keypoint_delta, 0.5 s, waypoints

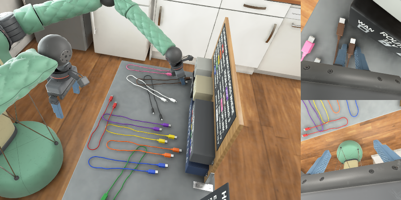R -233 594 535, 0 100 0, -23 0 -97, 110. L 262 885 1011, 40 91 7, 17 1 -99, 22. Camera 902, 6 72 69, 100 -8 0

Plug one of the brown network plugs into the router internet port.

R500500500500500499500500499 L500500500497499521504500478
